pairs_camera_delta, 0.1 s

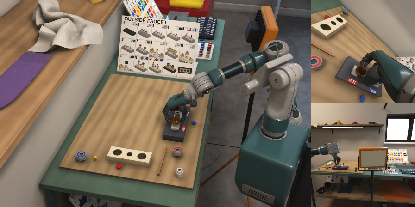R 86 69 1673, 2 78 62, -97 -14 21, 37, tips 15 21 124, 24 73 125, 6 73 125, -10 40 66, -21 39 59. Base. Camera 1152, 0 -80 -60

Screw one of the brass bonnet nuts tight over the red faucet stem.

position x=+0 y=-1 z=+1 rotation rx=-1.1 ry=-11.5 rz=-8.1 grip=-5 thumb thumb_x=+0 thumb_y=+4 thumb_z=+0 index index_x=+0 index_y=-4 index_z=+0 middle middle_x=+0 middle_y=-4 middle_z=+0 little little_x=+0 little_y=+0 little_z=+0 | base forward=+0 left=+0 turn_left=+0.0
